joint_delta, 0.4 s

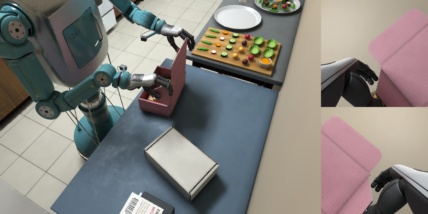R joints 14 12 -20 121 -6 -49 22, 547 -134 181, 63 14 -77, 76 10 64, 48, tips 15 15 125, 21 77 125, 4 78 125. L joints 23 30 -35 122 -13 -53 49, 545 142 181, 63 -13 -77, -77 9 -64, 46, tips 14 -16 124, 21 -77 125, 4 -78 126. Torso joints 325. Base. Camera 763 -639 790, -26 57 -78, 93 36 -5

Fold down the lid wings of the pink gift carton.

R499497494502489498508499t504500500i500500500m499500500 L498492497501491494501499t506499500i500500501m500500500 B500500500
